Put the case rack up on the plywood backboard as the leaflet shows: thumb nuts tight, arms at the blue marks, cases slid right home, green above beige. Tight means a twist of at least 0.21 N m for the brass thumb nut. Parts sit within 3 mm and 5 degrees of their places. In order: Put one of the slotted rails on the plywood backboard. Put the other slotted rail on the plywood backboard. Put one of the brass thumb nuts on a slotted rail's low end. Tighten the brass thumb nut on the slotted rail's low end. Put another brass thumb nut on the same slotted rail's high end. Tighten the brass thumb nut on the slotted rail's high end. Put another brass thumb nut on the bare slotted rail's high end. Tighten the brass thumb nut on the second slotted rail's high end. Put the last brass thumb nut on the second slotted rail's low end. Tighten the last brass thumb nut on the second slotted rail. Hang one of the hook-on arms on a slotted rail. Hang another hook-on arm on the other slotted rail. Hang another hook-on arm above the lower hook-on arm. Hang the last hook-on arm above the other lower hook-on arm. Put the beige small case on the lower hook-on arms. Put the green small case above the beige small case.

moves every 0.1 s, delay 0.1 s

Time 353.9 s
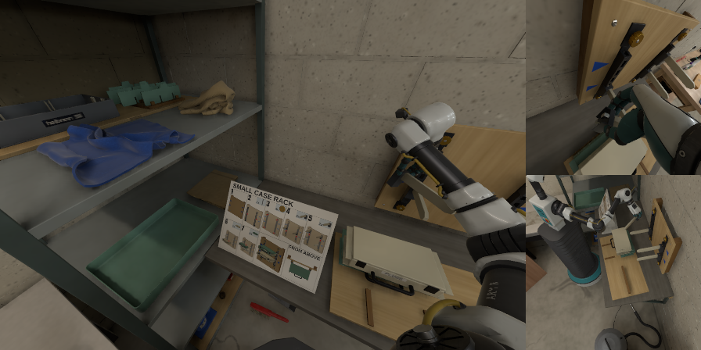C536 R622585375486598515598512516028t514525624i523569625m506568626r490543556l478542550e609570289 E480536

hold
hold
hold
hold
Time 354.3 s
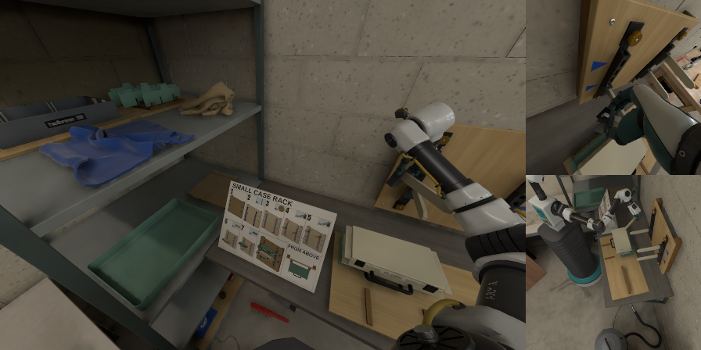C536 R621585376485598516598512516028t514525624i523569625m506568626r490543556l478542550e607571291 E480536

hold
hold
hold
E495500
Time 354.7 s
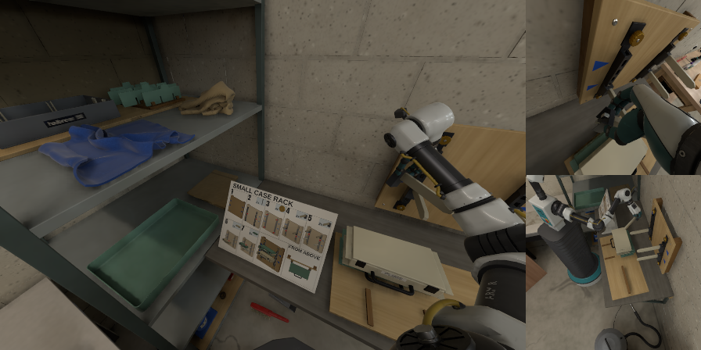C536 R621585376485598516598512516028t514525624i523569625m506568626r490543556l478542550e608571290 E480536

E476500
E446500
E412500
E382500
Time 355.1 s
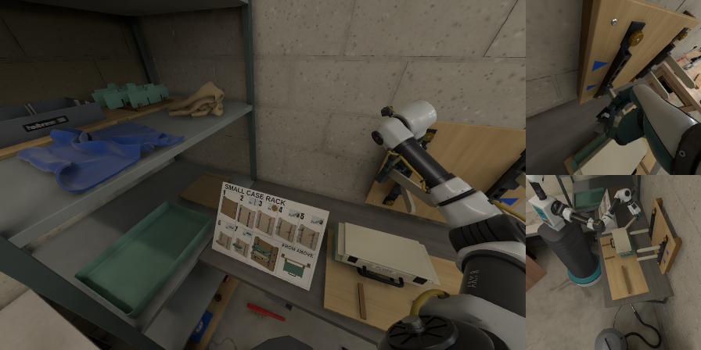C536 R609585385484598515596512524028t514525624i523569625m506568626r490543556l478542550e602571299 E475536

E364500
E359500
E368500
E391500
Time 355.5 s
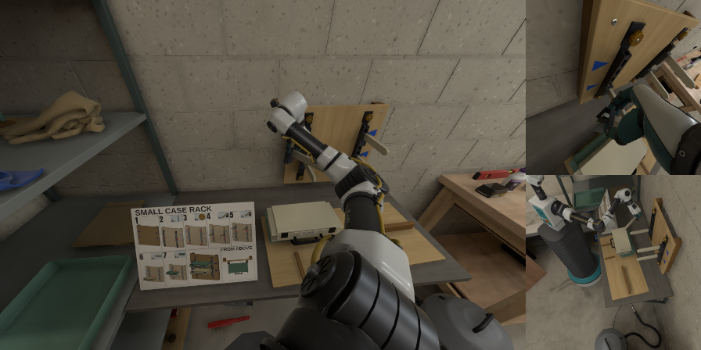C536 R515585419479598505571512569028t514525624i523569625m506568626r490543556l478542550e553571341 E445535

E424500
hold
R500498498
hold
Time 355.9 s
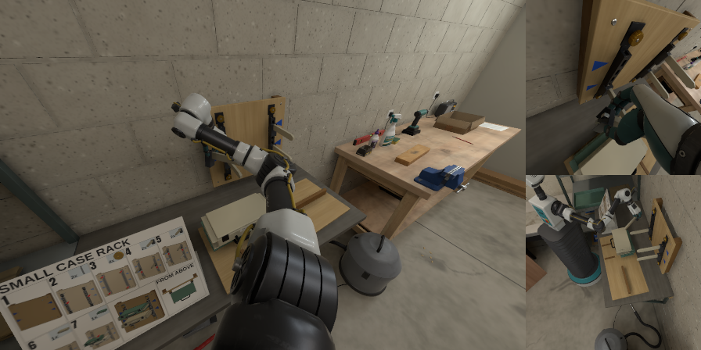C536 R442585411479598496540512591028t514525624i523569625m506568626r490543556l478542550e506571353 E423535

hold
hold
R501497498
hold
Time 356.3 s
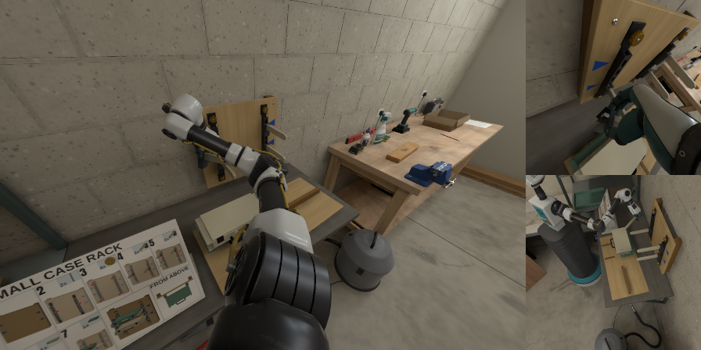C536 R438585410479598496538512592028t514525624i523569625m506568626r490543556l478542550e503571353 E421535

R502496501502503501500
R504493507504507502500
R508490516507512503500
R510489523509517505500
R513489529511522506500
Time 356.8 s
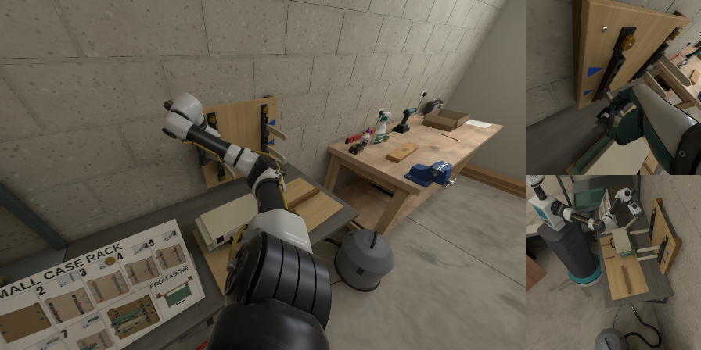C536 R439583414476597503546509589028t514525624i523569625m506568626r490543556l478542550e500573352 E421535

R514489531512524507500
R515489531513524507500t507537484m499480489
R514489529513522507500
R513490524511518506500
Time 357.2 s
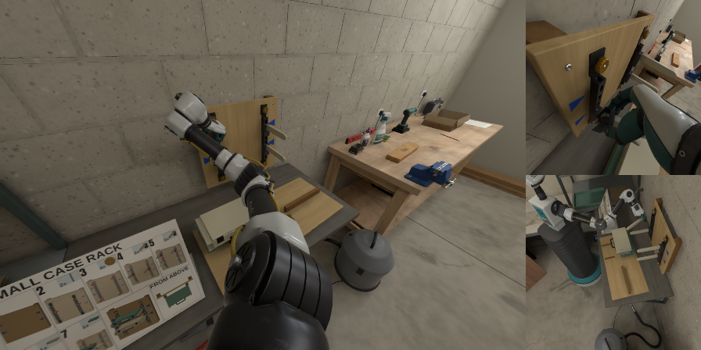C536 R444579427471592526570502571028t514525624i523569625m506567626r490543556l478542550e491578350 E421535

R510492517508513504500
R507494510505509502500
R504496505503505501500
R503497503502503501500
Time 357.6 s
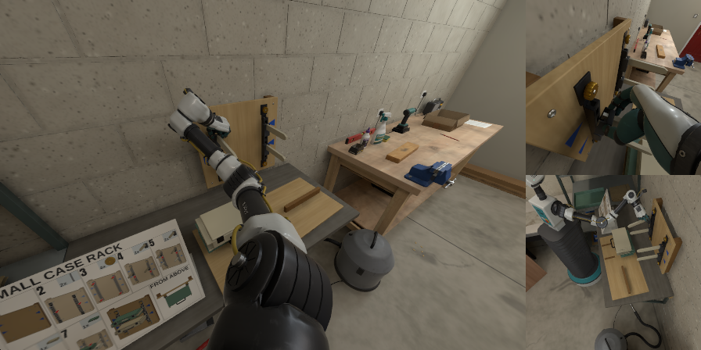C536 R447577436472587541583500556028t517525624i523569625m504566625r490543556l478542550e484578349 E421535

hold
Rt503537485m501481491
hold
hold
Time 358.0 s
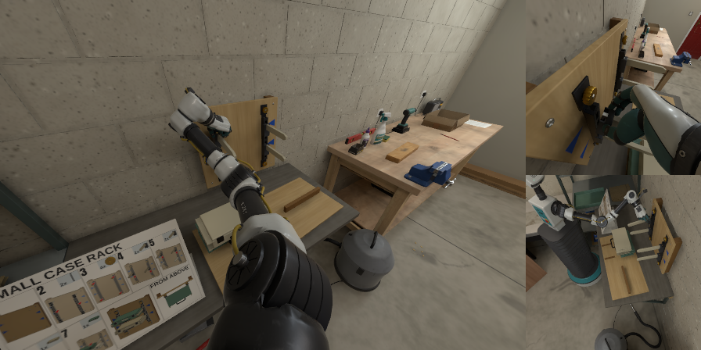C536 R448576437472586543584500554028t517525624i522569625m504566625r490543556l478542550e483578349 E421535

hold
R499497500498500495500t502537485
R498497500496500490500
R495497499495500488500
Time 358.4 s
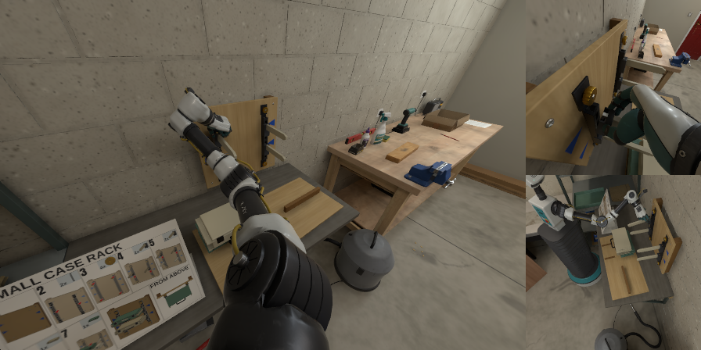C536 R448576438474587542584499553028t517525624i522569625m504567625r490543556l478542550e481578348 E421535

R495497498495500489500
R497497497497500493500
R500497497499500496500
hold
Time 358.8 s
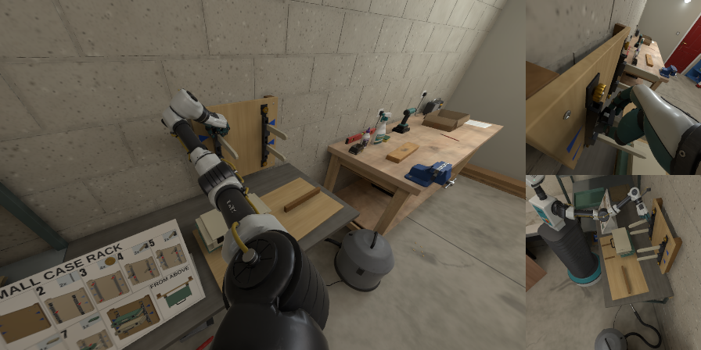C536 R447576437487592536584491554028t515525624i523569625m505567625r490543556l478542550e469573345 E421535

hold
Rt503537485
hold
hold
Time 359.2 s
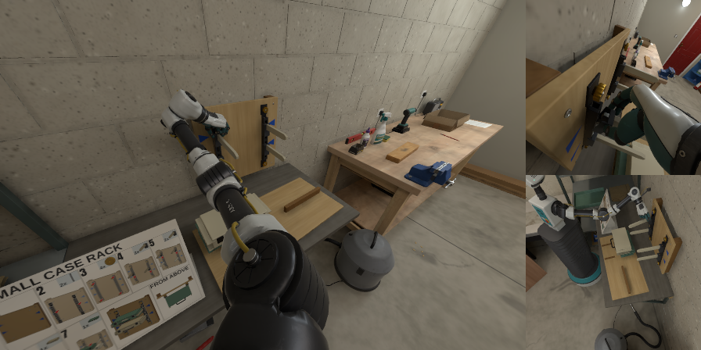C536 R447576437488592536584489554028t515525624i523569625m505567625r490543556l478542550e468573345 E421535

hold
R504498495502501506500
R506498494504501511500
R506499495505499512500
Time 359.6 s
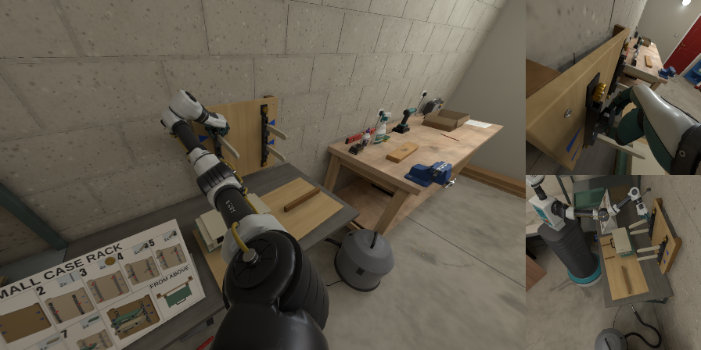C536 R447576437486592537584491553028t514525624i523569625m505567625r490543556l478542550e470574345 E421535

R504499498504498510500
R501499498503499507500
R500498498501500504500
hold
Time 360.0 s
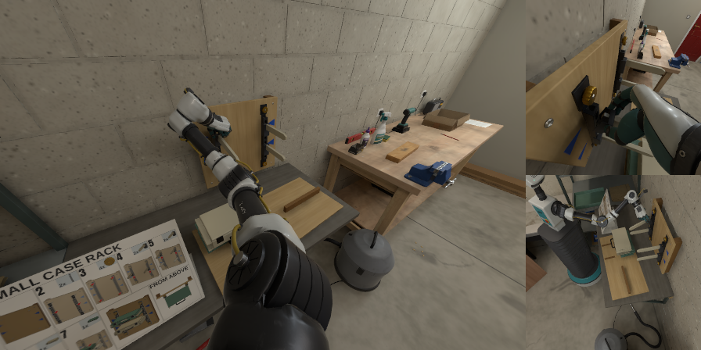C536 R448577437474586543585499553028t513525624i523569625m505568625r490543556l478542550e482578348 E421535

hold
R499498498500499501500
hold
hold
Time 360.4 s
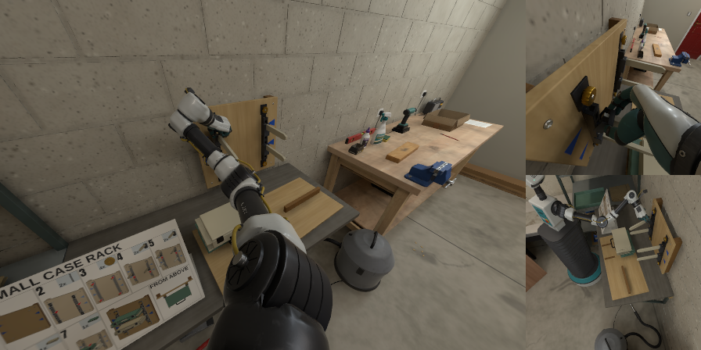C536 R448577437473586543585500553028t513525624i523569625m505568625r490543556l478542550e483578348 E421535

hold
hold
R495502489499495496500
R491507478498490492500
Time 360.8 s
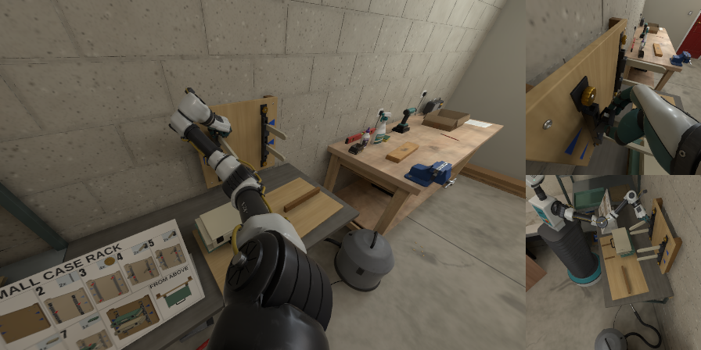C536 R448577437472586543584500554028t513525624i523569625m505568625r490543556l478542550e484578349 E421535

R487515467496485488500
R486519460495481485500t503533486i498473491m501488494
R487521459495480484500
R490520462496481484500
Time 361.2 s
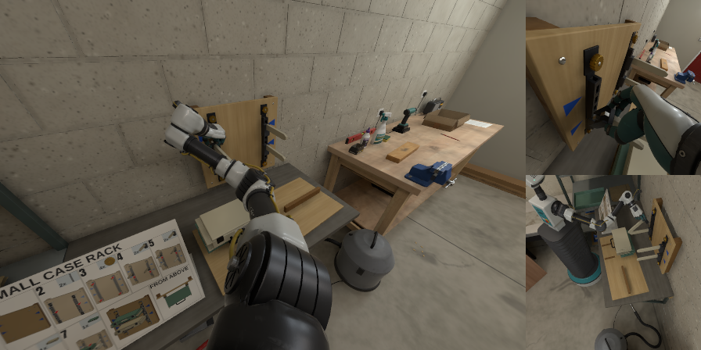C536 R444584424480592535570489570024t513528623i524571626m506562623r490543556l478542550e493582349 E421535

R492517469496484487500
R495512477496488490500t506534486
R497506486497493494500
hold
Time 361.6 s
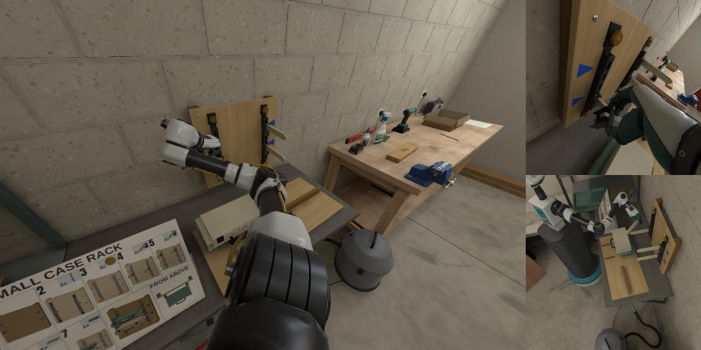C536 R441591413489596528553482583024t512527623i525570625m507562623r490543556l478542550e503581350 E421535

hold
Rt507534485m499489494
hold
hold
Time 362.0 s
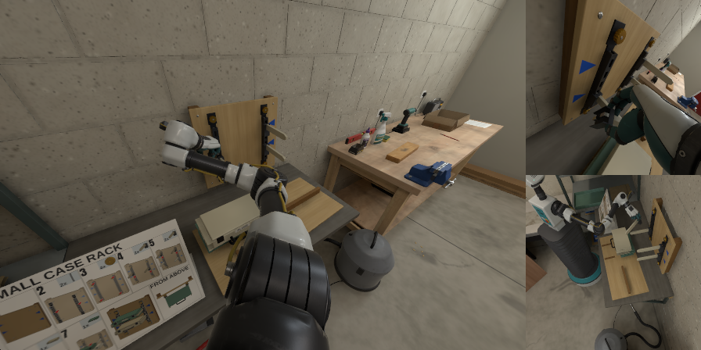C536 R441591412490596527552482584024t513527623i525570625m507562623r490543556l478542550e503581350 E421535

hold
R500496499t508534485i495474491m499489495
hold
R500497499
hold
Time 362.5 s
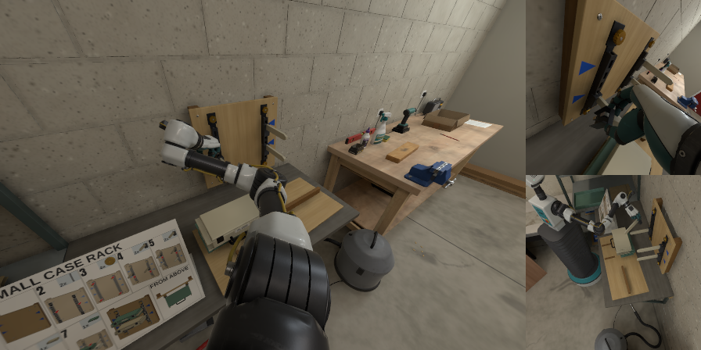C536 R441591412490596527552482584024t514527623i523571626m506561623r490543556l478542550e502581350 E421535

hold
B499499499
Rm500491496 B496497496
B492495490
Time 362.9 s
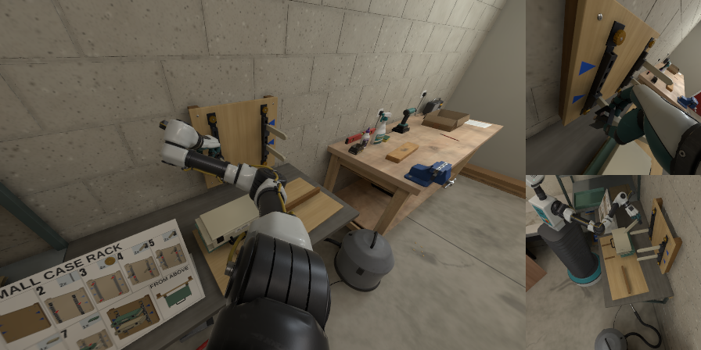C536 R441591413490596527552482584024t516527624i523571626m506561623r490543556l478542550e503581350 E421535

B488492485
B484488480
B480486475
B475484470
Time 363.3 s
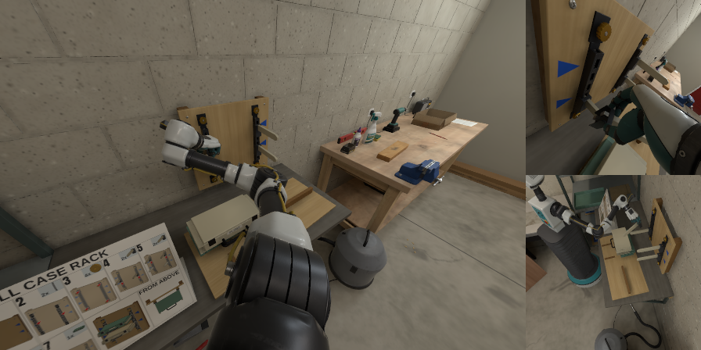C536 R441591413490596527552482584024t516527624i523571626m506561623r490543556l478542550e504581351 E421535

B472482467
R502496496501500500500t504535485m500492496 B469479463
B468478460
B465476457
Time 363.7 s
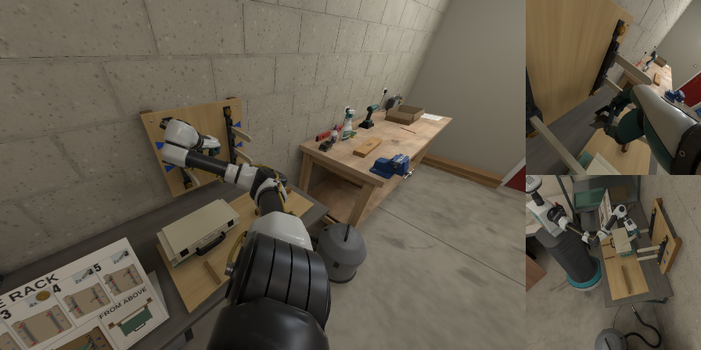C536 R441591413490596527552482584024t516527624i523571626m506561623r490543556l478542550e503581350 E421535

B463476456
B462475454
B461474453
B461474453
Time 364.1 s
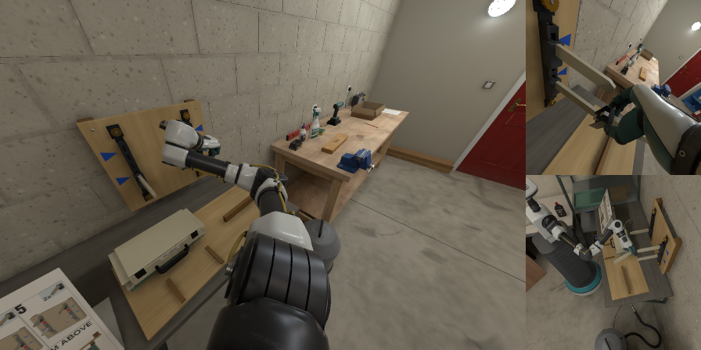C536 R441591412490596527552482584024t515527624i523571626m506561623r490543556l478542550e503581350 E421535

B461475454
B463476455
Rt504534485m500492497 B464476457
B466477458
